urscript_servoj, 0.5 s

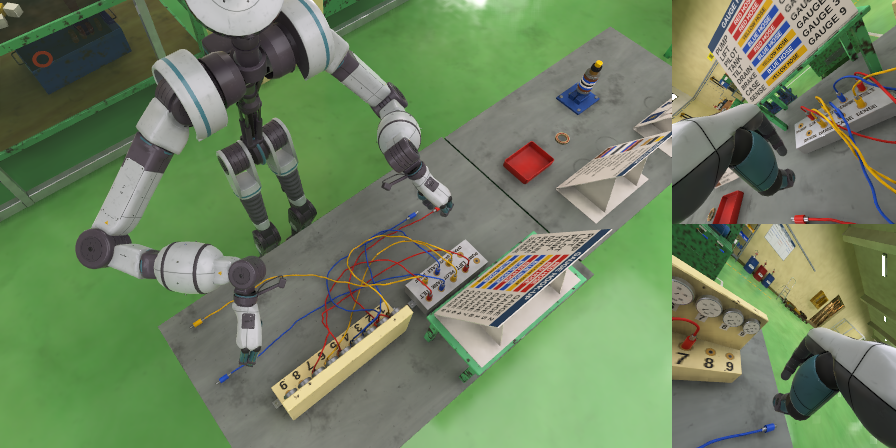R joints 25 58 -28 123 5 -93 66, 589 -447 174, 10 -32 -94, 81 -52 27, 14, tips 21 34 153, 23 82 155, 9 54 93. L joints 21 36 -19 129 2 -97 37, 574 301 175, 9 24 -97, -96 -24 -15, 14, tips 21 -34 153, 23 -82 155, 9 -55 93. Torso joints 562. Base. Camera 1021 -468 1580, -38 30 -88, 62 78 0
servoj([0.4318, 1.0079, -0.4955, 2.1388, 0.0912, -1.6299, 1.1521]) # right
rq_move(225) # right
set_thumb([0.021, 0.034, 0.153]) # right
set_index([0.023, 0.082, 0.155]) # right
set_middle([0.009, 0.054, 0.093]) # right
servoj([0.3590, 0.6237, -0.3298, 2.2456, 0.0268, -1.6884, 0.6483]) # left
rq_move(225) # left
set_thumb([0.021, -0.034, 0.153]) # left
set_index([0.023, -0.082, 0.155]) # left
set_middle([0.009, -0.055, 0.093]) # left
set_torso([0.562])
set_base([0.000, 0.000, 0.0000])

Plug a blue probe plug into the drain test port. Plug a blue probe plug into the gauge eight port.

servoj([0.4287, 1.1113, -0.6120, 2.1049, 0.0228, -1.5518, 0.9053]) # right
rq_move(226) # right
set_thumb([0.021, 0.033, 0.153]) # right
set_index([0.022, 0.082, 0.154]) # right
set_middle([0.009, 0.054, 0.092]) # right
servoj([0.3535, 0.6856, -0.5587, 2.2964, -0.2128, -1.7867, 0.5274]) # left
set_thumb([0.022, -0.033, 0.153]) # left
set_index([0.022, -0.082, 0.155]) # left
set_base([0.000, 0.000, -0.0001])
